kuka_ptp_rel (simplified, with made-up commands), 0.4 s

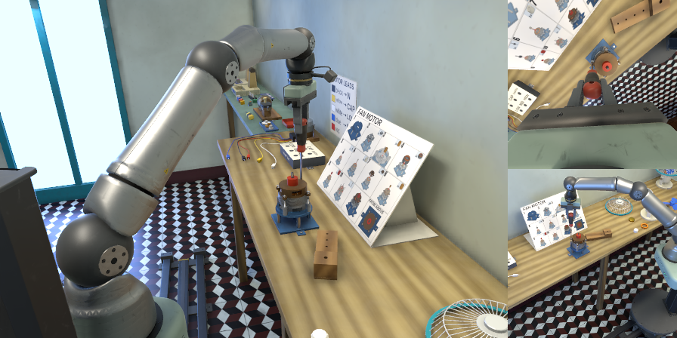R joints 27 46 12 50 -8 85 -92, 653 -240 278, 0 1 -100, -96 27 0, 29. Torso joints 507. Base. Camera -439 -409 610, 89 25 -38, 25 -97 -7

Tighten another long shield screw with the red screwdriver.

PTP_REL {A1 -0.13, A2 -0.19, A3 -0.35, A4 0.37, A5 0.19, A6 -0.34, A7 2.11}
GRIP(20.7)
